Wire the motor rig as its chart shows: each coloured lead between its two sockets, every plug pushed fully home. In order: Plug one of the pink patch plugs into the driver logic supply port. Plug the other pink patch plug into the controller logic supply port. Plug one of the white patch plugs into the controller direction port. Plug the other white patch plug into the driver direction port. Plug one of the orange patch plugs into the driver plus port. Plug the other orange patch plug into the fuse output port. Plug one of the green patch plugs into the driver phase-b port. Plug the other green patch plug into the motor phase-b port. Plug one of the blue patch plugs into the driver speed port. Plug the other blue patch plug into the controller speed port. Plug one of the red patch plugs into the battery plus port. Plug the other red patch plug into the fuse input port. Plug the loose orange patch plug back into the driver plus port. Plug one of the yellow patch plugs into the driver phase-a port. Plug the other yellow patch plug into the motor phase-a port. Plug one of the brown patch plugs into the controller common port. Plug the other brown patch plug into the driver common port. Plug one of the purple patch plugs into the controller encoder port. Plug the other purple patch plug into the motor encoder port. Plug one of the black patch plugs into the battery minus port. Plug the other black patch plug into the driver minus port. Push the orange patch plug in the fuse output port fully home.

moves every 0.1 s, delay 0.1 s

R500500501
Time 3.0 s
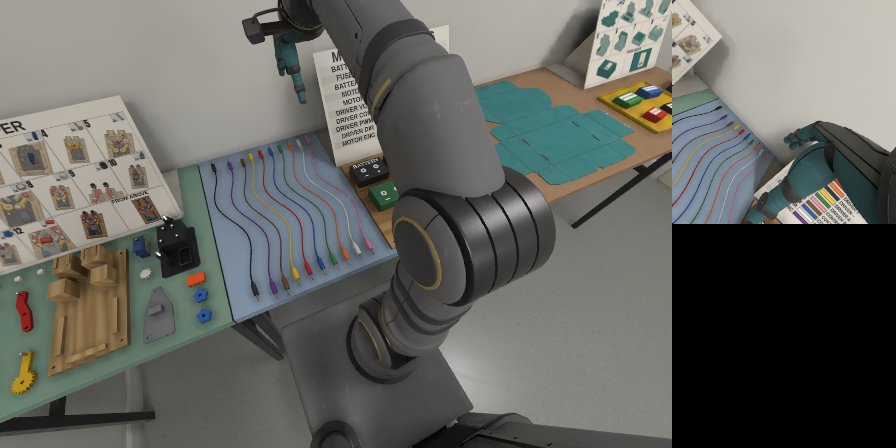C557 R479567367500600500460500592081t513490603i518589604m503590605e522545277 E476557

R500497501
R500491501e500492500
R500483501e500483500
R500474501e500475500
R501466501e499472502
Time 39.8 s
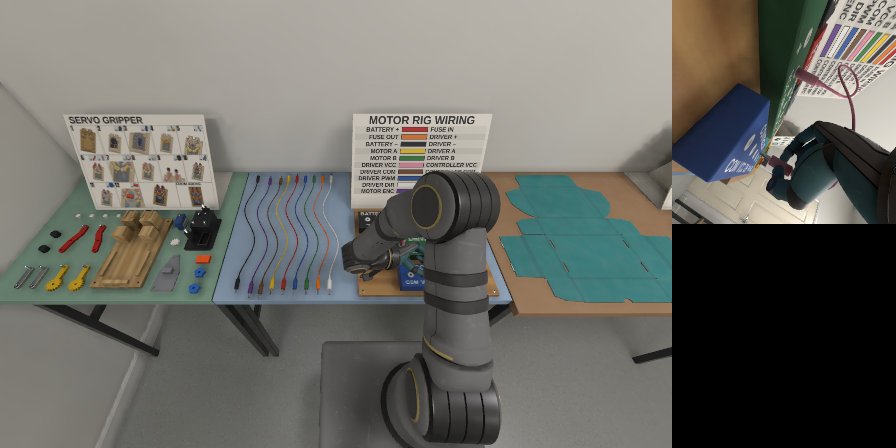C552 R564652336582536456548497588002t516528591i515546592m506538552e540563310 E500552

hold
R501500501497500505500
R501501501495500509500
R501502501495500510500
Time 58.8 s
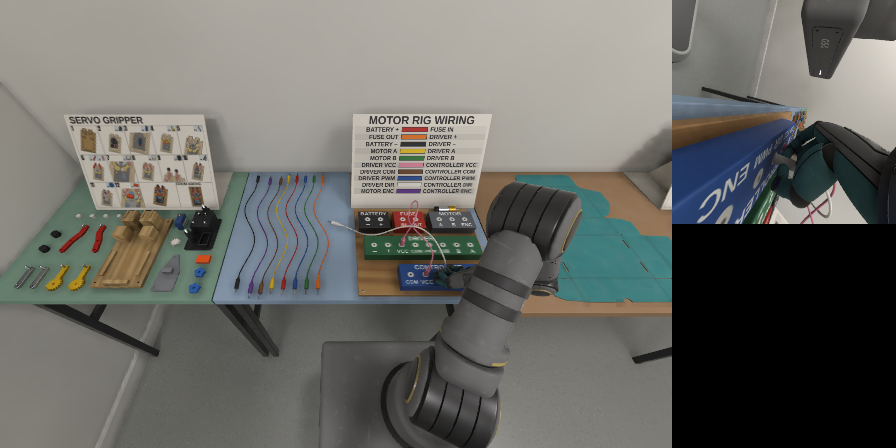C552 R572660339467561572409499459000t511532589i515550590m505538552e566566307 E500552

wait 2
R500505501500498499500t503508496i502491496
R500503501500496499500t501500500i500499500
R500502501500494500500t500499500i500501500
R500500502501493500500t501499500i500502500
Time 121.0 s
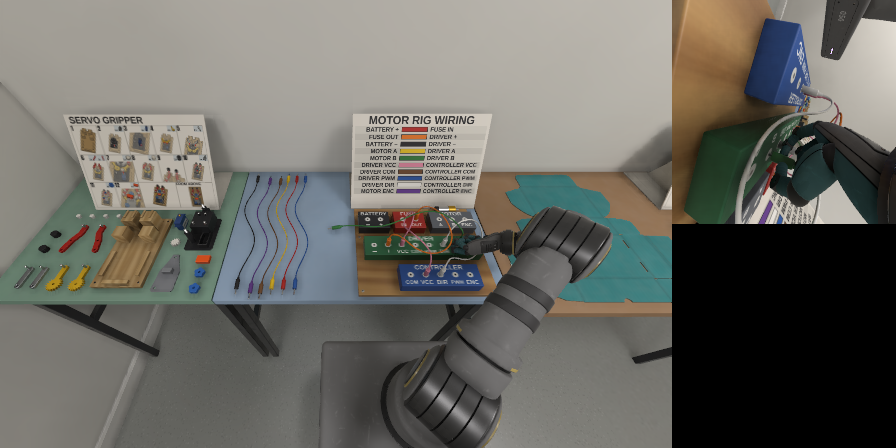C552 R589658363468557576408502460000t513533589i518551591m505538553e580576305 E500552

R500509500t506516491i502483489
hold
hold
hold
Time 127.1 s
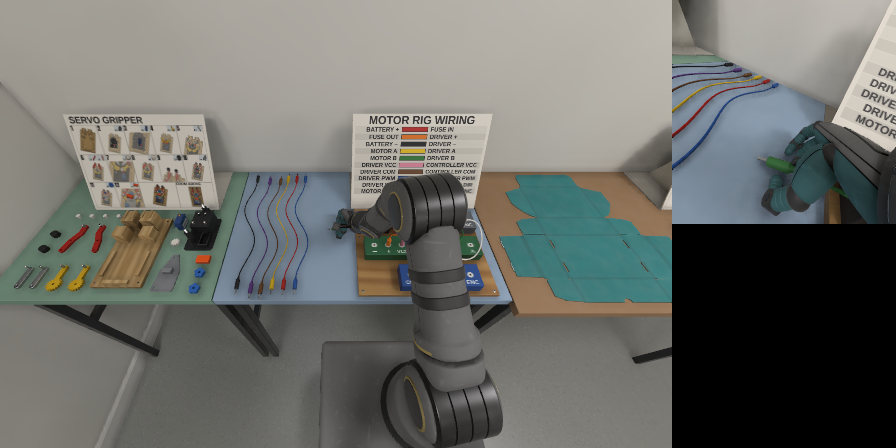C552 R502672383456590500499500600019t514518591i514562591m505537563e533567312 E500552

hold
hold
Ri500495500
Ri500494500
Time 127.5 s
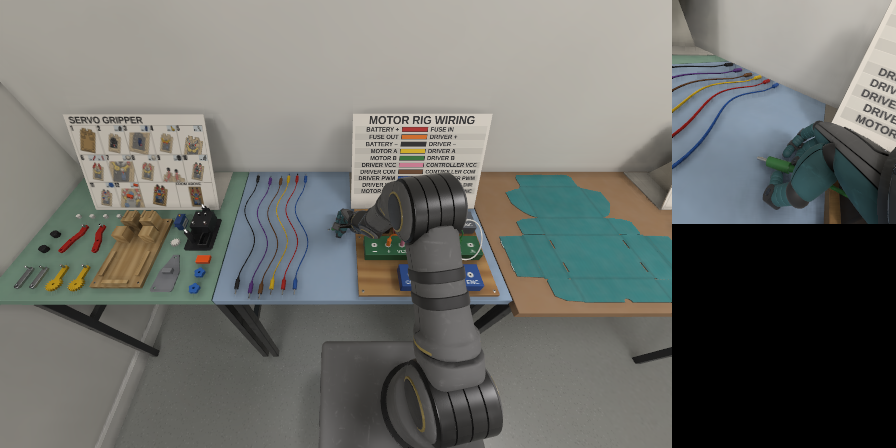C552 R502672383456590500499500600012t515522591i515556592m505537563e533567312 E500552

Rt500501500
Rt500503500i501494500
Rt500504500i501494500
Ri501494500
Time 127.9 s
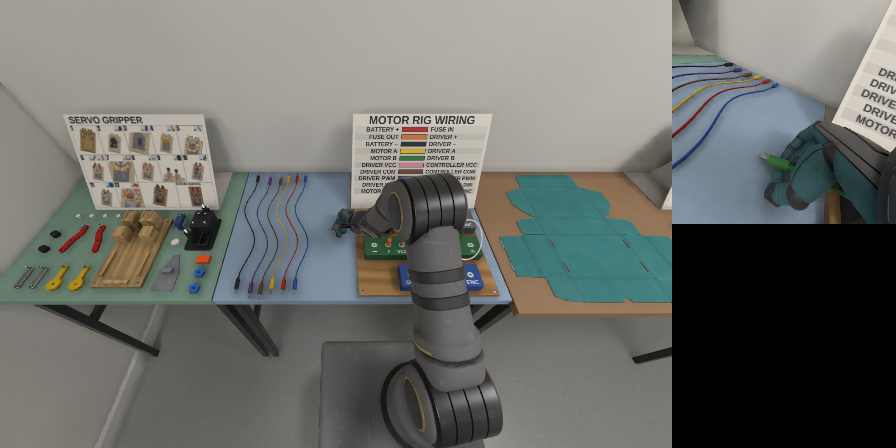C552 R502672383456590500499500600007t515524591i515551592m505537563e533567312 E500552

Rt500504499i501494499
Rt500500499
Rt500501499i500497498m500500499
Rt500504498i500496497m500500497
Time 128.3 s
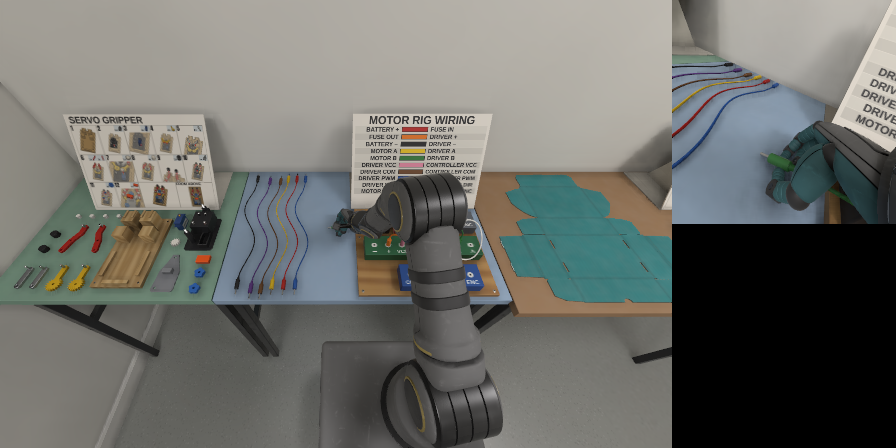C552 R502672383456590500499500600003t515525591i516545592m505537562e533567312 E500552

Rt501505498
R501497500t501506498i501495498m500500497
R501493500t501505498i501496498m500500497
R501486500t500502500i500498500
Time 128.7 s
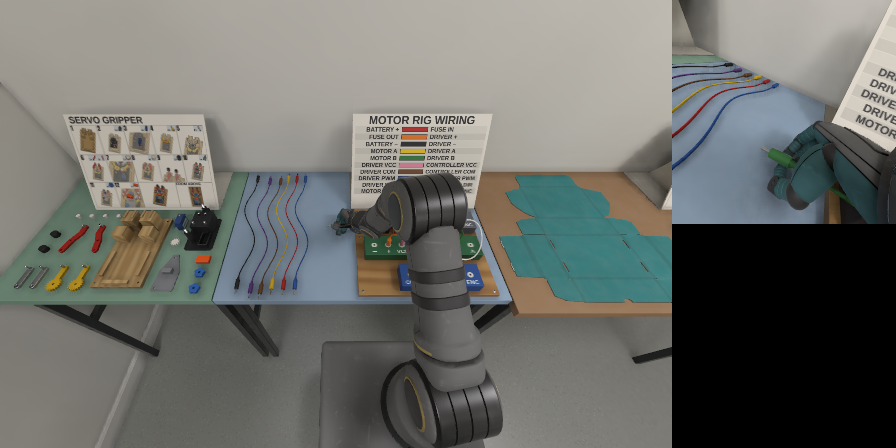C552 R502671383456590500499500600000t515531589i517541589m505537559e533566312 E500552

R501479500t500502500i500498500m500500497
R501479500i500498500
R500485500t500503500i501497499m500500497
R501492500t500505499i501495498
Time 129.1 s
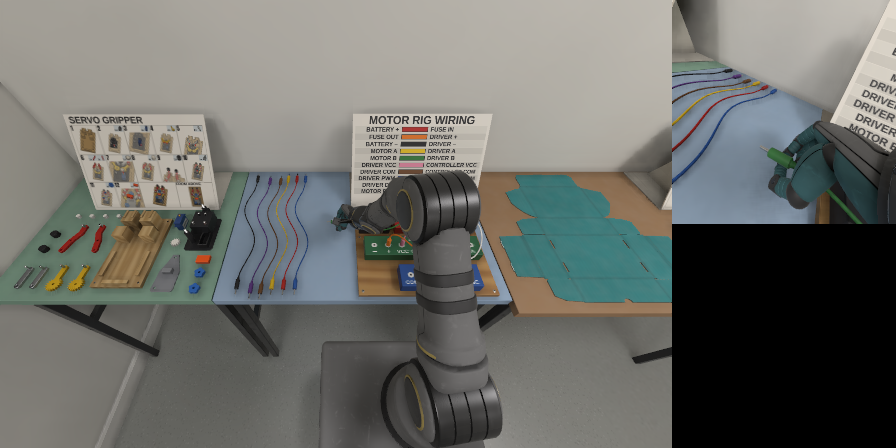C552 R503666383456590500500500600000t515531589i517540590m505537556e535563310 E500552

R500496500500500500500t500506498i501495497m500500498
Rt501507497i501493496m500501498
Rt501509496i501494496
hold
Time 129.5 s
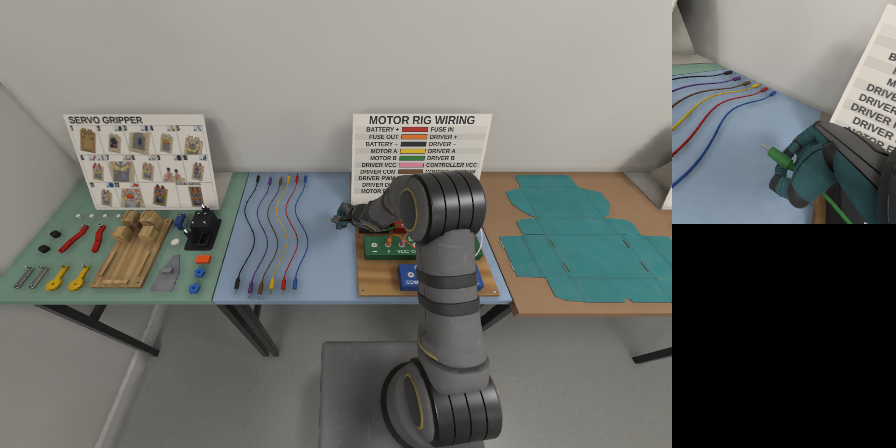C552 R502665383456590500500500600000t515532590i517540591m505538553e536562309 E500552

Rt501506497i501496497m500501498
Rt500501499i500500499
Rm500500501
Ri500500499m500499503
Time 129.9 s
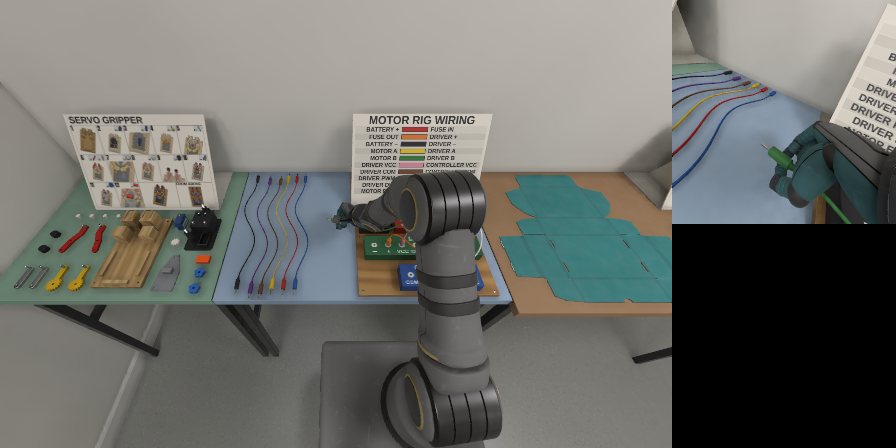C552 R502665383456590500500500600000t514532590i516541591m505538552e536562309 E500552

Rm500499504
Rm500499503
Ri500499500m500499503
hold
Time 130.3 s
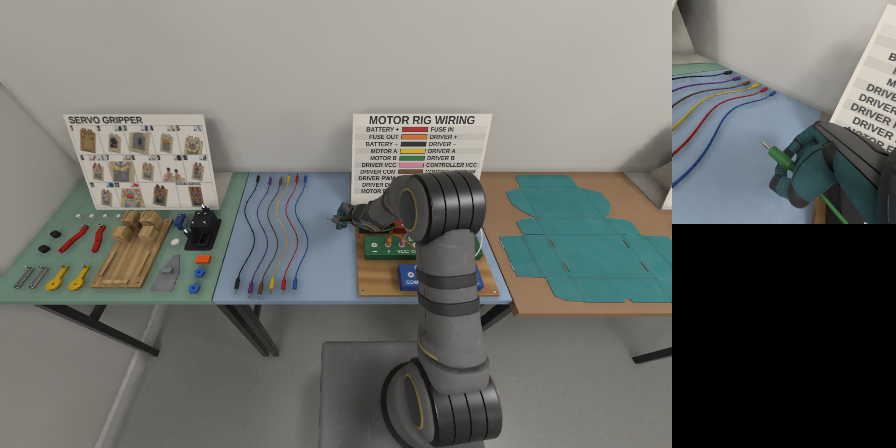C552 R502665383456590500500500600000t514532590i516542591m505537556e536562309 E500552

hold
R501504500
R501511500t500502500i500498499
R500516500
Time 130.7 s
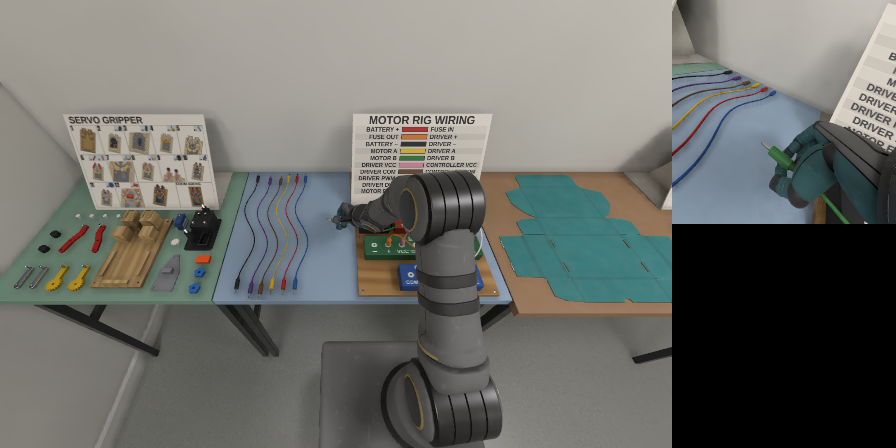C552 R503665382456590500500500600000t514532590i516542591m505536557e536562309 E500552

R500518500
R501514500
Rt501502499
Rt501504498i501494497
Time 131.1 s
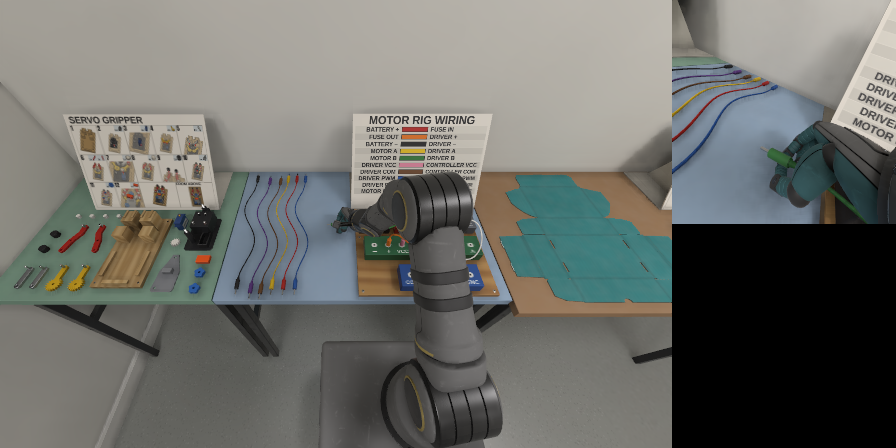C552 R503671382456590500499500600000t514532590i516542591m505536557e534566312 E500552

R500501500t501506497i501492496m500501499
Rt501504498i501494497m500501498
hold
Rm500500498
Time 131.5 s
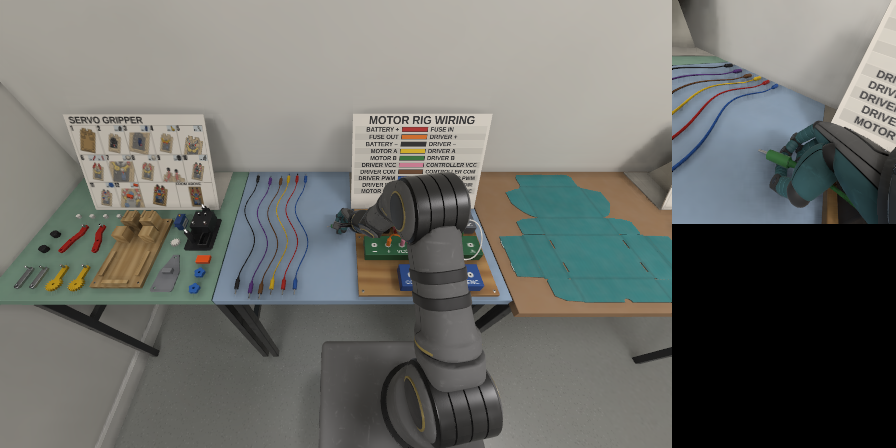C552 R502671382456590500499500600000t514532590i517540591m505537555e533566312 E500552

hold
R501499500t501502499i500499498m501500500
R501498500t500495501i499509500m500500504
R501497500t500489501i498518501m500499506
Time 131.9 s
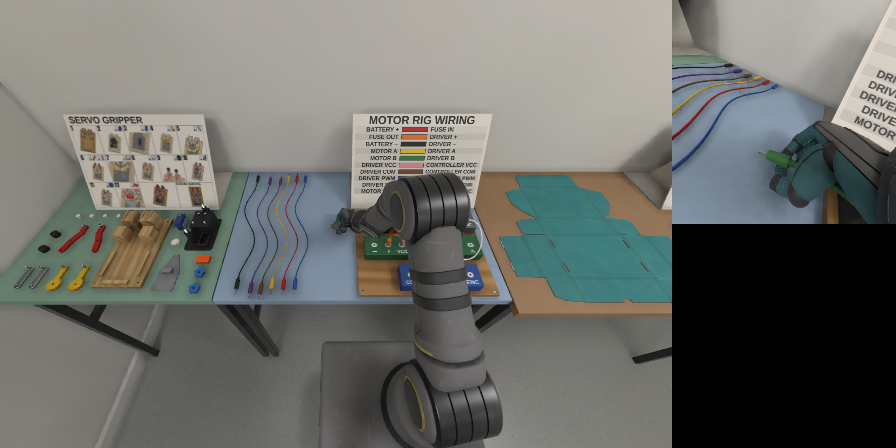C552 R503671382456590500500500600000t514531590i516542590m506537555e533566312 E500552

R500496500t499488501i497518501m499499507
R500492500t500490501
R500489500t500495500
R501484500i500502500
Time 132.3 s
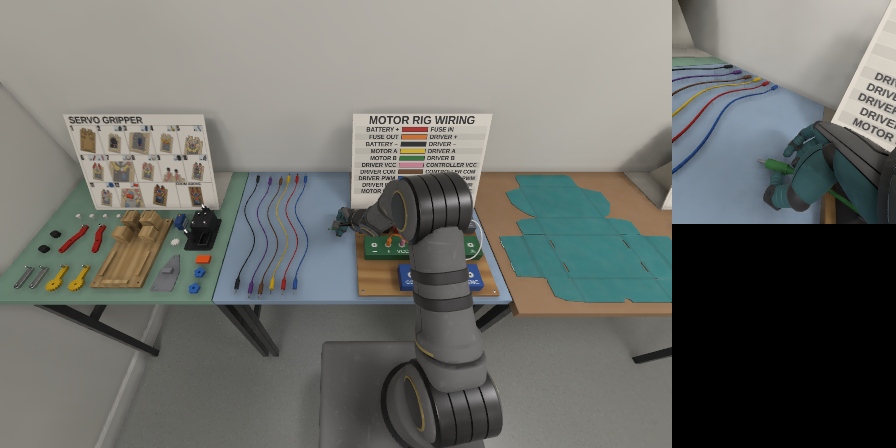C552 R502669383456590500500500600015t514520591i514559592m505536562e534565311 E500552

R501481500
R501482500
hold
hold
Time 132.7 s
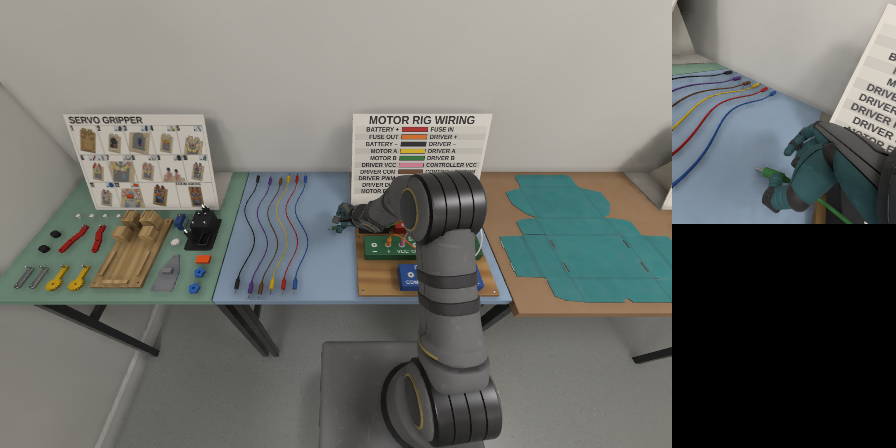C552 R502664382456590500500500600016t514519591i514560592m505536562e536562309 E500552

hold
hold
R502502500500503492500t500503500i500497500
R504505499499505483500t500503499i500497499
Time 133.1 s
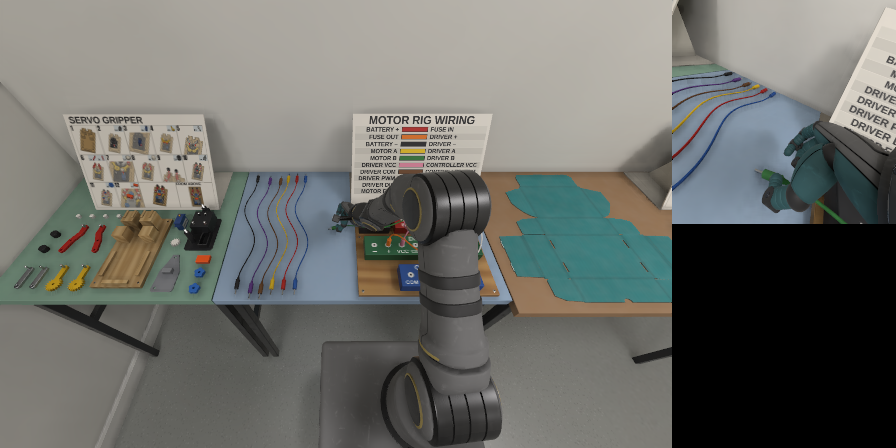C552 R503664382456590500500500600016t514519591i514560592m505536562e537562308 E500552

R505507498499507477500i500498500
R506507498499507476500t500502499i500498499
R505504499499506482500t501505498i501495498m500500498
Rt500499500i500499500m500501500
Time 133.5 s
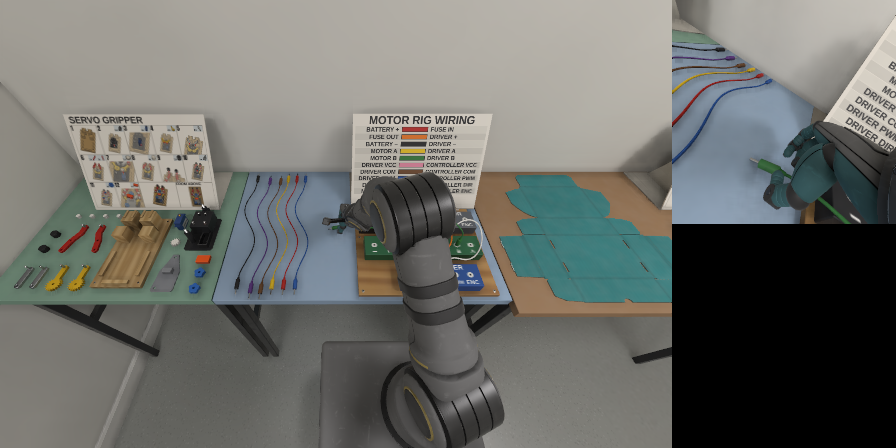C552 R505667382479598501507500600011t514523590i514556591m505536562e522562304 E500552

Rt500502499i500496499m500501499
Rt500498501i500502501m500500502
Rm500500501
hold
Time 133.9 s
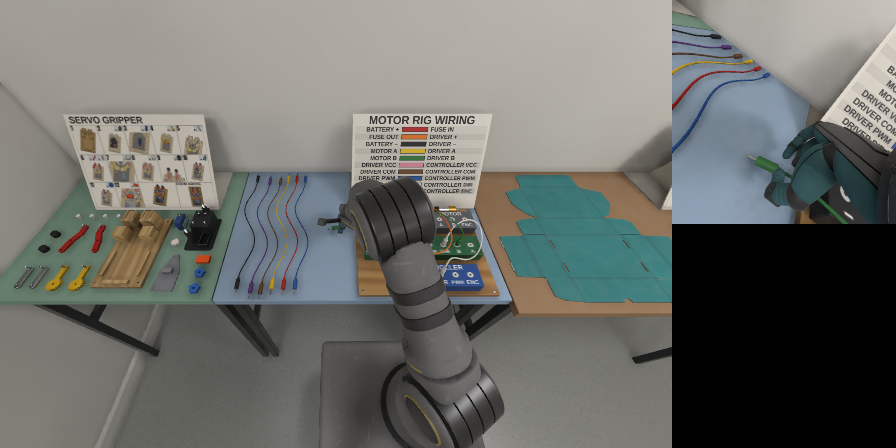C552 R505667382483599501509500600010t514523590i515556591m505536562e519562303 E500552

R500501500
R496507500
R493513500
R493514500
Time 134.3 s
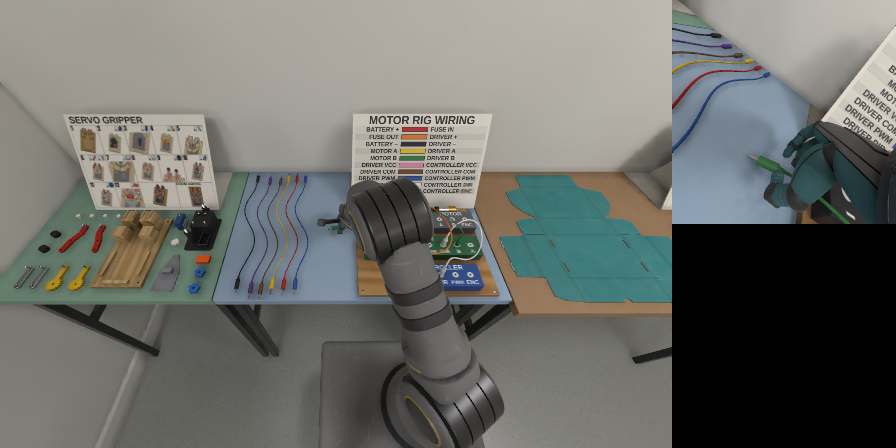C552 R504668382483599501509500600011t514523590i515557591m505536562e518563304 E500552

R495512501
hold
hold
R501501500
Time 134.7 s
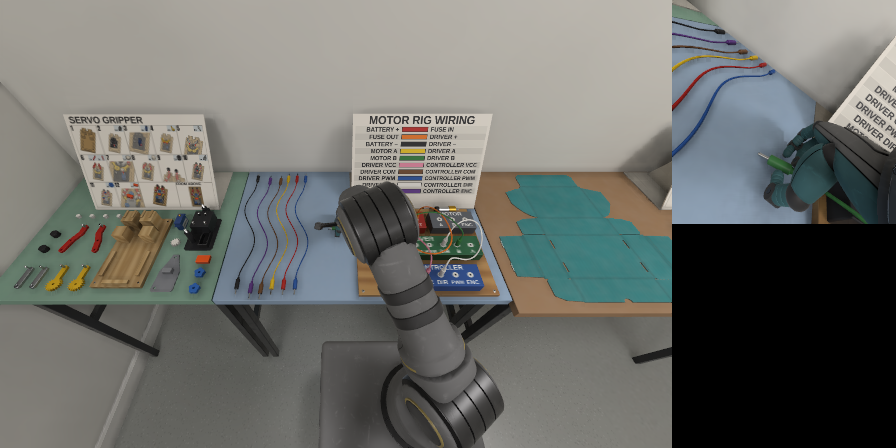C552 R503671382483599501509500600011t514523590i515557591m505536562e515566305 E500552

hold
hold
hold
hold
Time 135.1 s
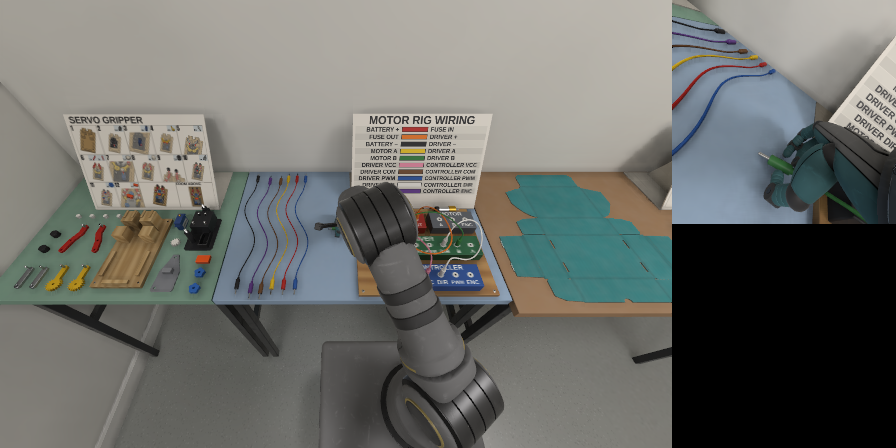C552 R503671382483599501509500600011t514523590i515557591m505536562e515566305 E500552

hold
Rt500501500
Rt500505500i500496500
hold
Ri500496500
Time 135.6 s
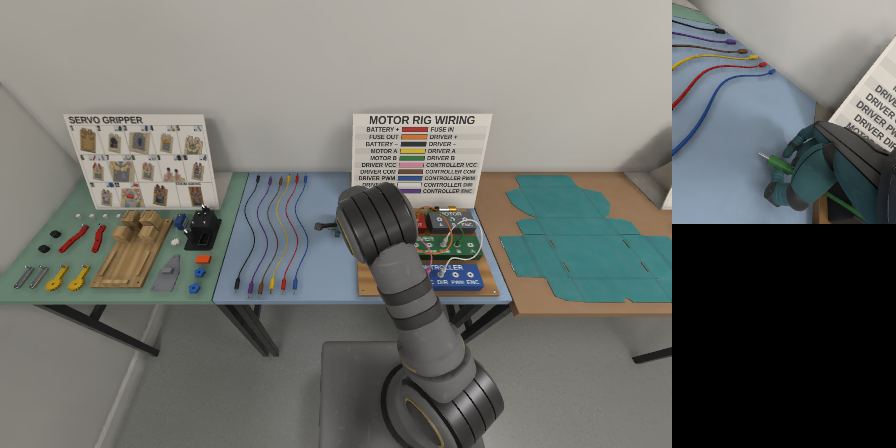C552 R503671382483599501509500600007t514525590i515554591m505536562e515566305 E500552

Rt500502500i500496500
Ri500496500
Rt500501500i500496500
Rt500502500i500495500
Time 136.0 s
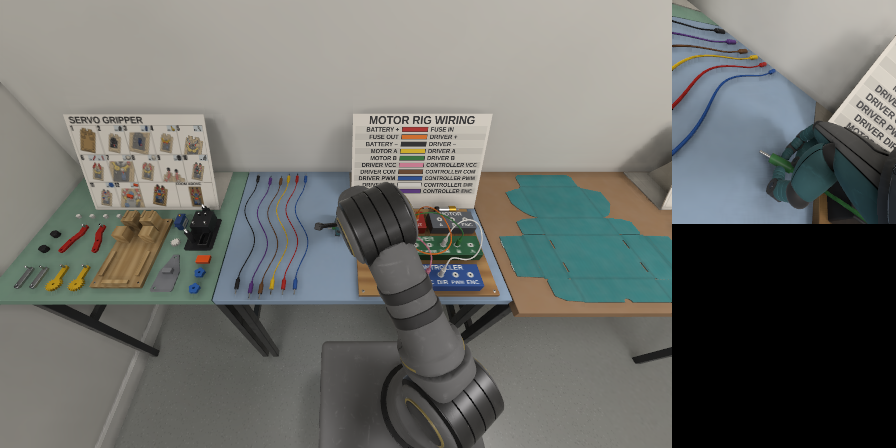C552 R503671382483599501509500600003t514527590i515550591m505536562e515566305 E500552

Rt500498500i500499500
Rt501501498i501497498m500500499
Rt501505496i501495496m500500497
Rt501509496i501493496
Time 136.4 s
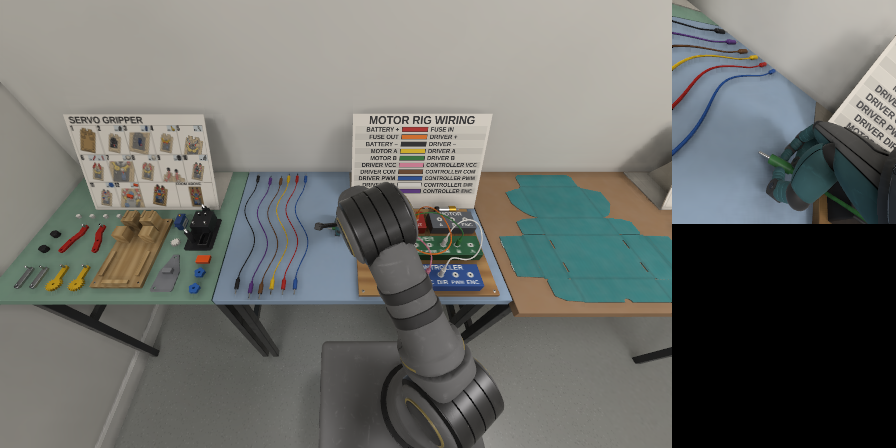C552 R503671382483599501509500600002t515527589i516548591m505536561e515566305 E500552

Rm500500497
R501496500i501493497m500500497
R501492500
R501485500t501508497i502492497m500500497
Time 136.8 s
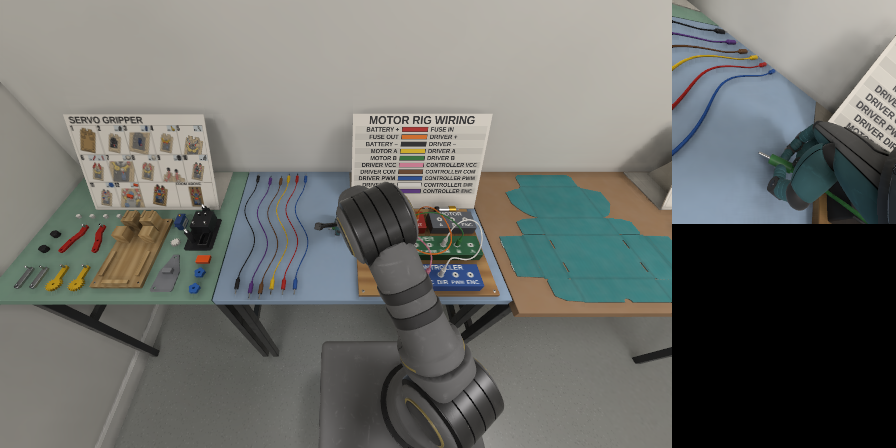C552 R503671382483599501509500600001t515529589i515548591m505537558e515566305 E500552

R501478500
R500479500m500500498
Ri501492495m500500498
R500493500500499500500
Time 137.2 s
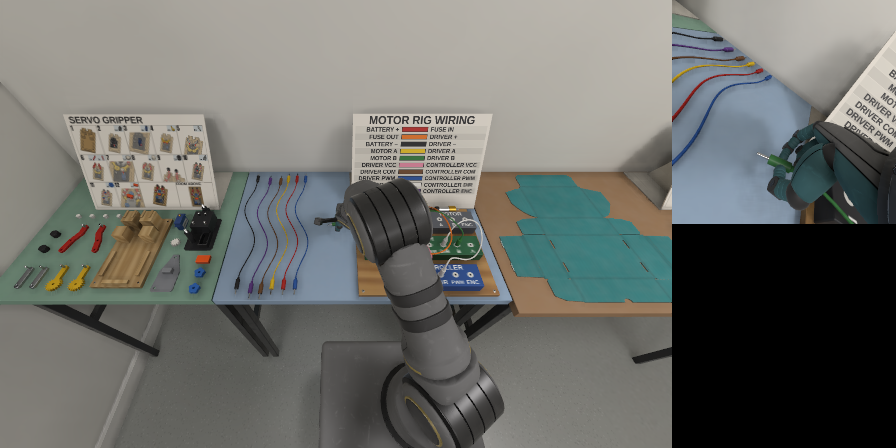C552 R503665382483599501509500600001t515529590i518548591m505537555e519561302 E500552

hold
Rt501509496m500501499
hold
R501499500t502510495i499491495m500501499
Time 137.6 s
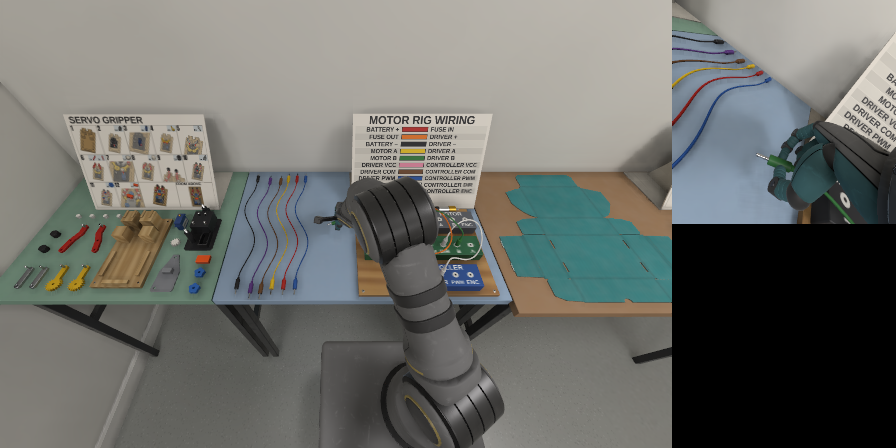C552 R503664382483599501508500600001t514529590i518547591m505537554e519561302 E500552

R501490500t503515492i500487492
R501475500t504518489i501484489
R503455500503497498500t504519489i503483489
R506437500506493496500
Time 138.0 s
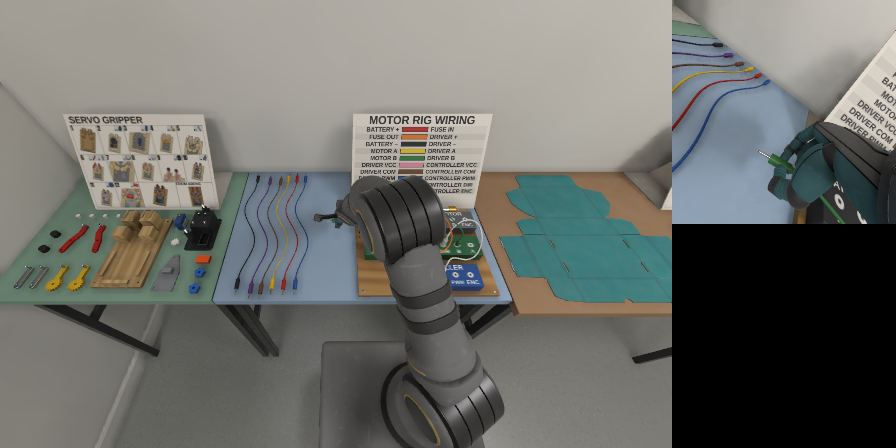C552 R503659382484599502508500600001t515529590i516548591m505538553e523558300 E500552

R517428501512485491500t503518489
R531428501518478487500i504483488
R546440501522473484500
R557454501525471482500e525483469
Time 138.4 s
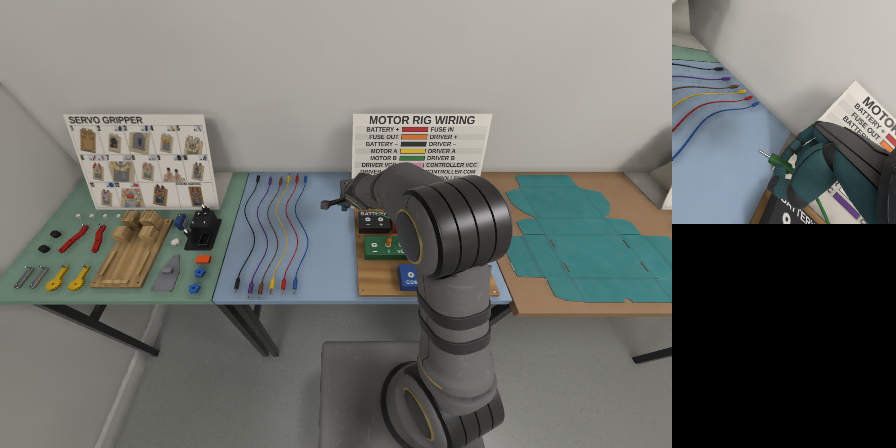C552 R511637383493599516487484598000t515530590i515548592m505538553e533548289 E500552

R562467501525470481500
R563477501526469481500
R564483501525469481500
R564487501526468481500
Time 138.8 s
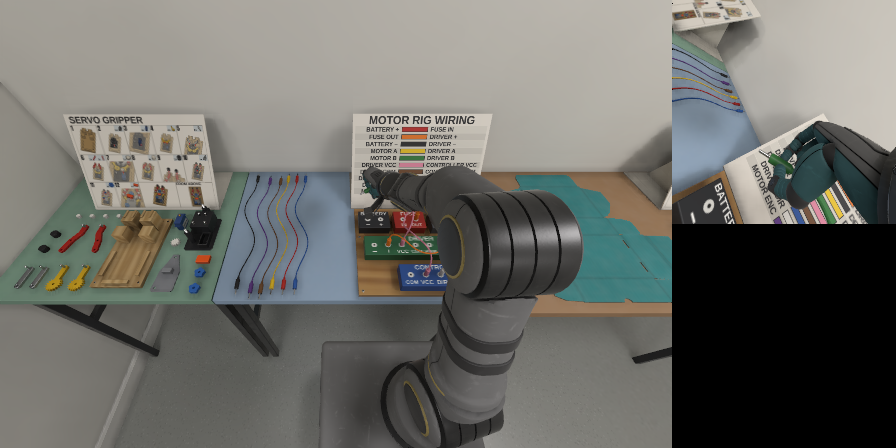C552 R530628384503591542452465580000t515530590i515548592m505538553e539546284 E500552

R564490501526468481500
R564493500526468481500
R565496500526469481500
R566498500526469481500
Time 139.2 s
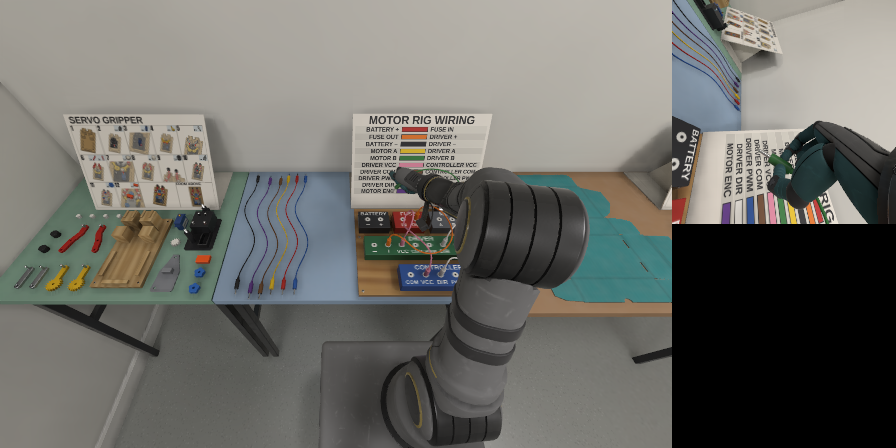C552 R548624386503577564425460552000t515530590i515548592m505538553e543547288 E500552

R569502500526469482500
R572505500526469482500
R577512500525469482500
R580519500524470483500
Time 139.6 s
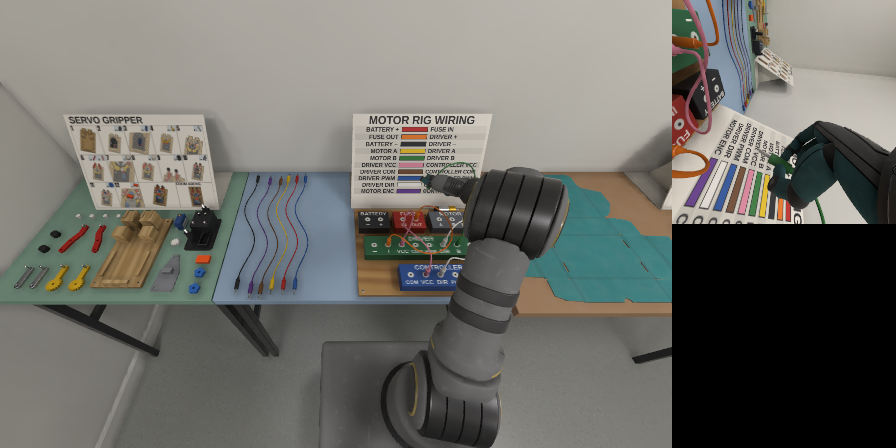C552 R572625387490554584405470508000t515530590i515547592m505538553e556559304 E500552

R570532499519477487500
R554545499512486492500
R533547499
R517542500
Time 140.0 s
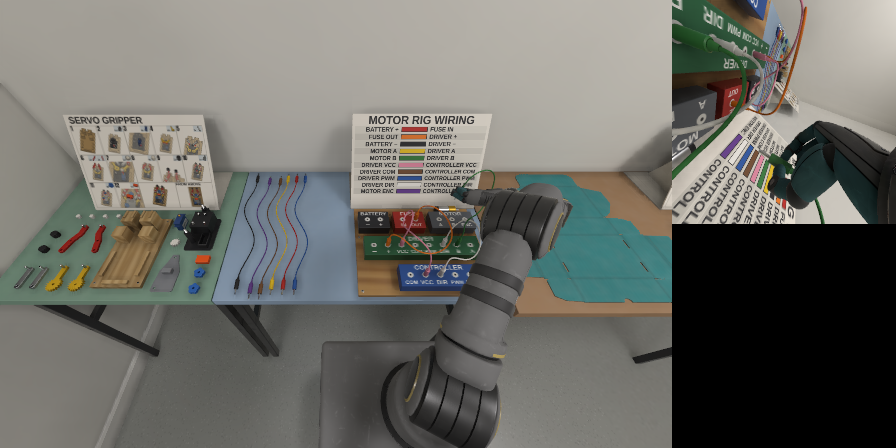C552 R590636386478542588403482484000t515530590i515547592m505538553e571578312 E500552

R507529500
hold
hold
hold
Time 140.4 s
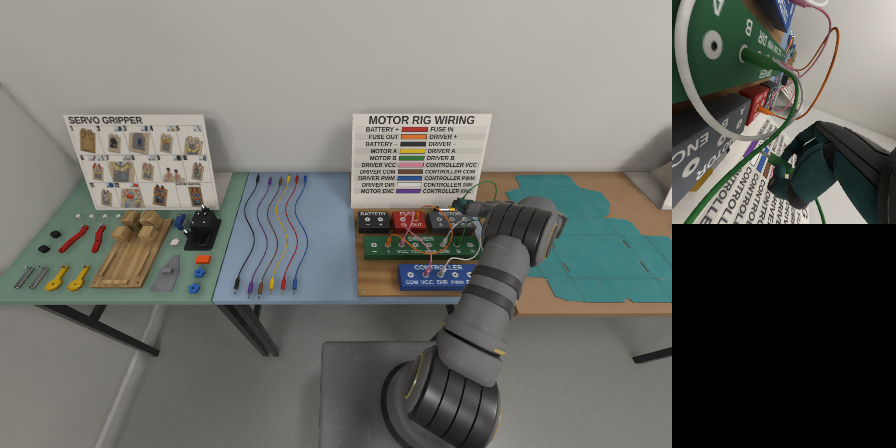C552 R592643386478541588403482484000t515530590i515547592m505538553e574584314 E500552

hold
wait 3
R499500500
hold
hold
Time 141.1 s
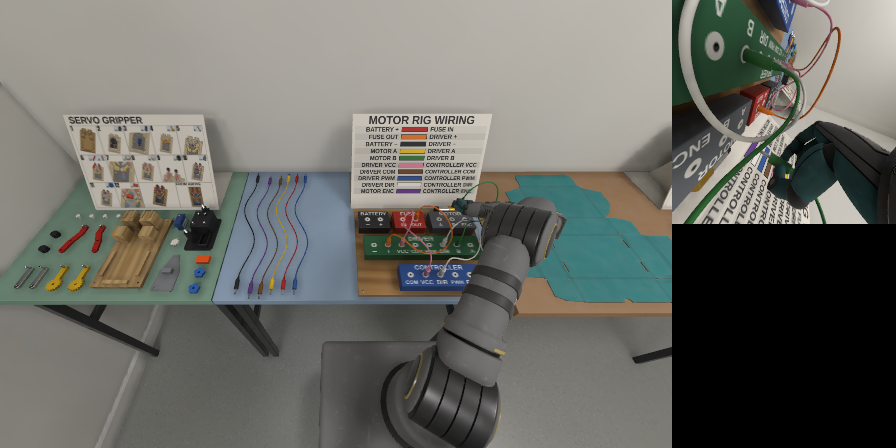C552 R592643387478541588403482484000t515530590i515547592m505538553e574584314 E500552

hold
R500508499502499494500
R501516499504499489500
R500524498505500485500
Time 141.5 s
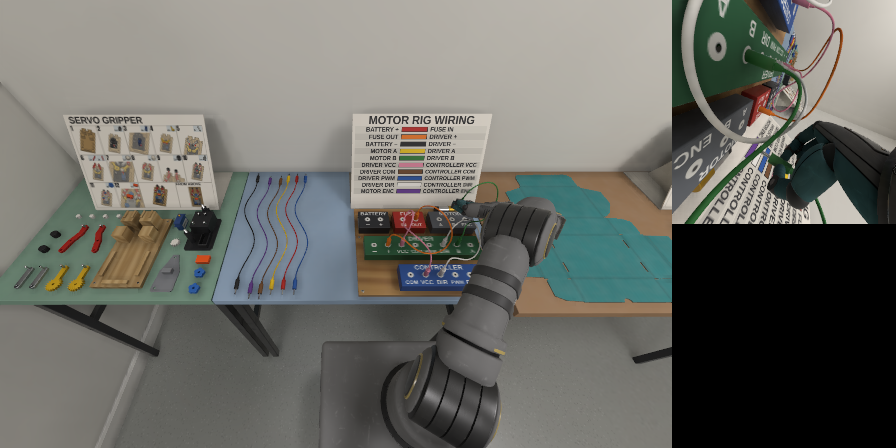C552 R592645386479541589402487483000t515530590i515547592m505538553e573584314 E500552

R500526498506500484500
R499522498504500488500
R499516499
R500510499501500497500
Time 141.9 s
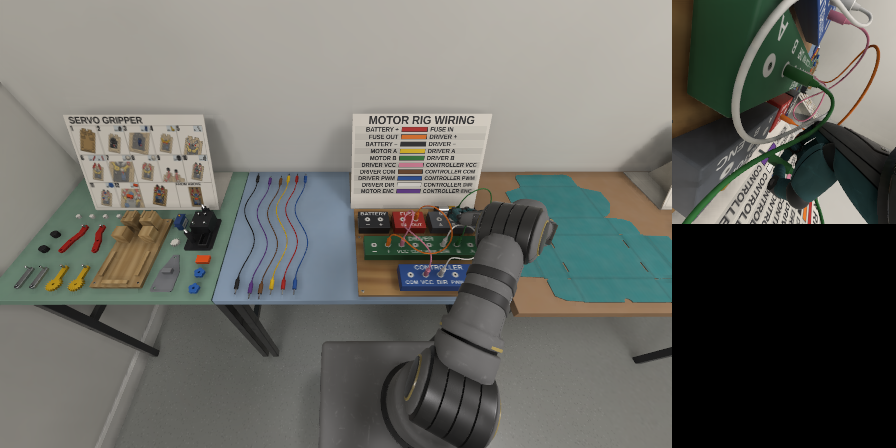C552 R592652386485539591401501483000t515530590i515547592m505538553e572585315 E500552

R500507500
R500506500
R500506500
hold
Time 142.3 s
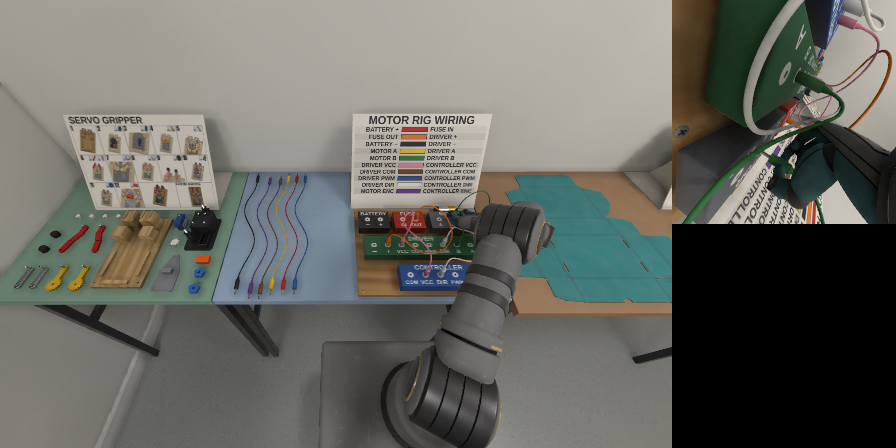C552 R592654386485539591402502483000t515530590i515547592m505538553e572586316 E500552

hold
hold
hold
hold
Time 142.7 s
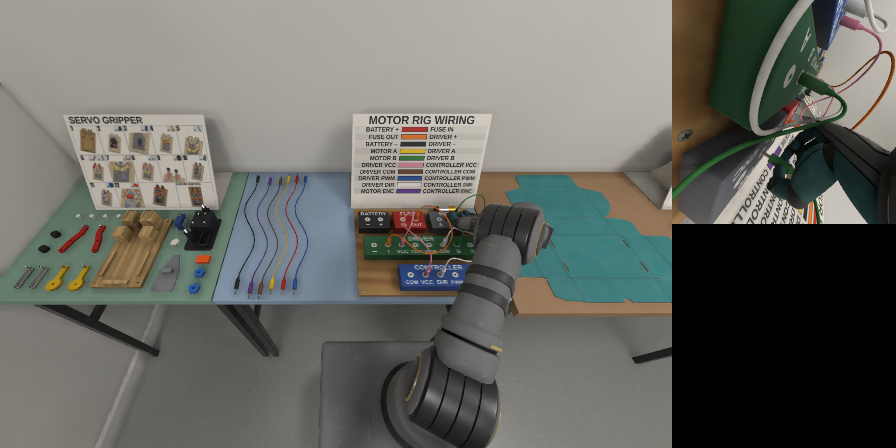C552 R592655386485538591401502483000t515530590i515547592m505538553e572586316 E500552

hold
hold
R500503500492500499500
R500506501485501498500
R500509501478501498500
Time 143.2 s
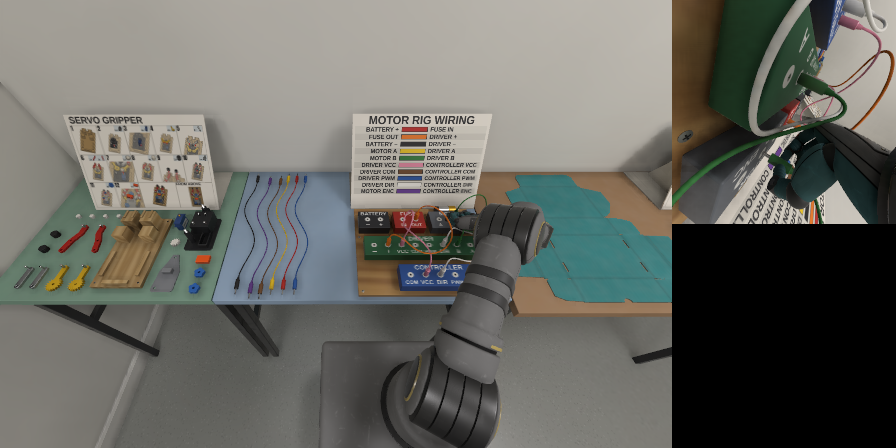C552 R592655386485541590401502483000t515530590i515547592m505538553e572586316 E500552

R500511501477501497500
R500513500482501498500
R500515500i504482487
R501515500
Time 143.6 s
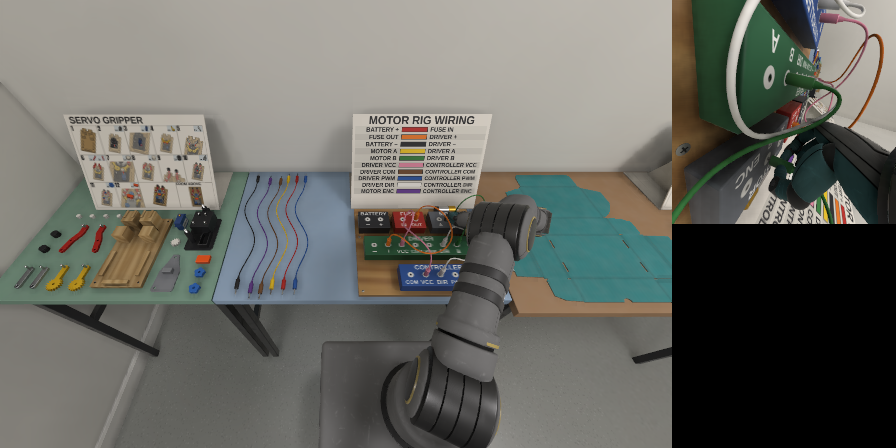C552 R592658386487560579401501483001t514530590i515548592m505538553e569586317 E500552

hold
hold
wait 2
R500506500499498500500t503510496i502490495
R500504500499495500500t501500500i500499500
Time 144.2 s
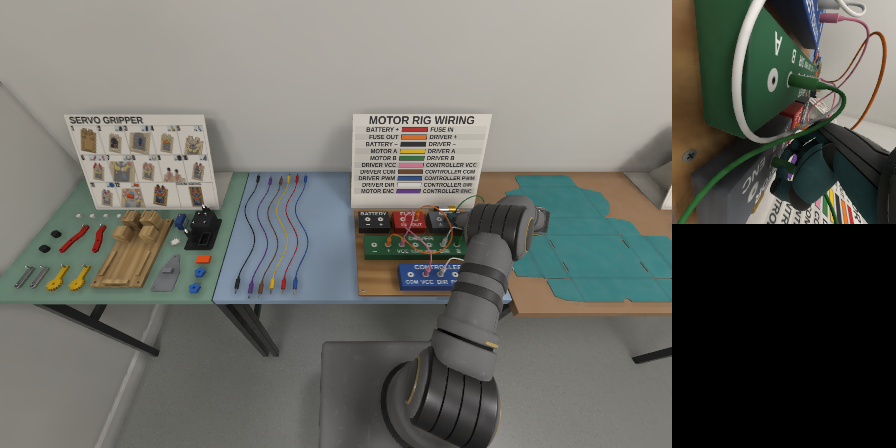C552 R591662384488561578401501485001t512530589i515548592m505538553e568590317 E500552

R500502500499494500500t500499500i500501500
R500499501500494500500t501498500i500502500
R500497501500497500500t500498500i500502500
R500497501500501500500t500497500i500503499
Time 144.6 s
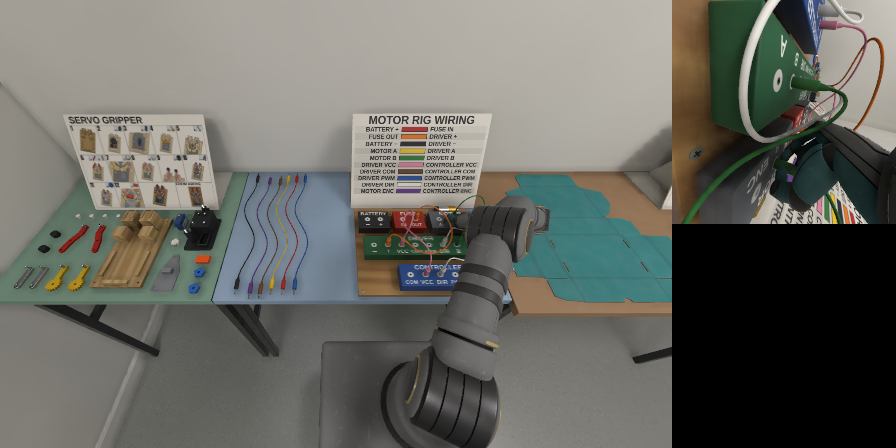C552 R592660386483562576402500478003t512528589i515550592m505538553e570589318 E500552

R500498500500504500500t500492501i499508499m500499503
R500497499500506500500t501493501m500499506
R501494495t502497501i499505500m500498506
R501487490m500500505
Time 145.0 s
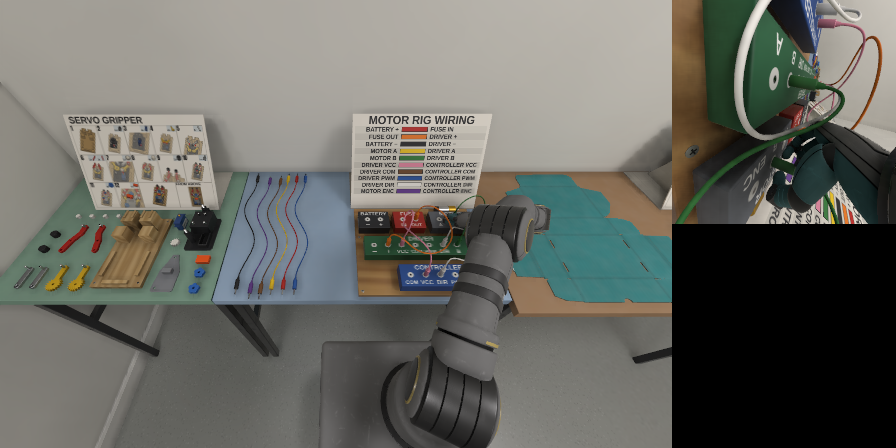C552 R592659386485562577402500481012t512522590i515556591m505537555e569587318 E500552

R503473485m500500504e490477494
R500458481499501500500
R488447479495501500500m500500502
R471444477489501499500
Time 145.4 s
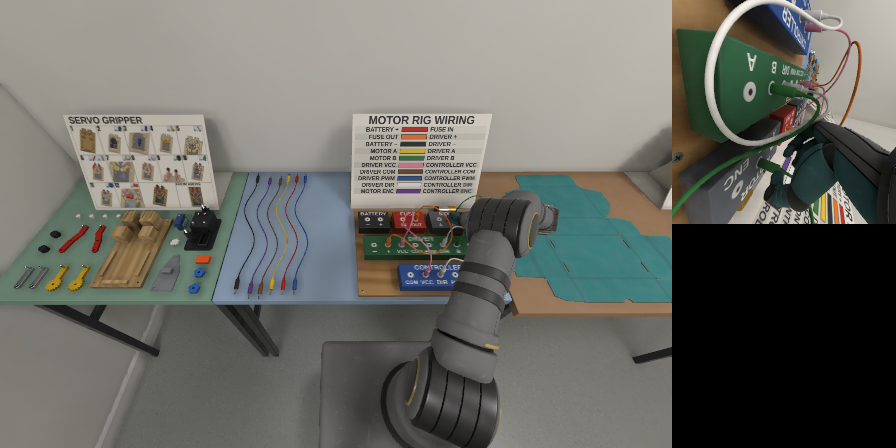C552 R593653382487562577401501484012t514522591i514557592m505536561e567581316 E500552

R450452476483501499500
R434464475479501499500
R423476474476502499500
R418484473474502498500
